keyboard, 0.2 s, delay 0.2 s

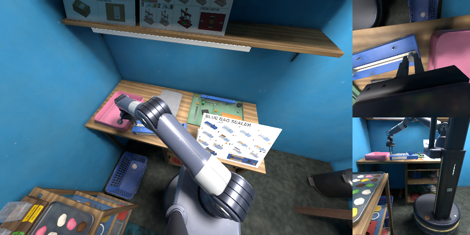R -296 716 438, -1 100 1, -100 -1 8, 17. Base. Head 14 56. Camera 1603, 0 83 56, 100 0 0

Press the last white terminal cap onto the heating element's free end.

> f1 x17
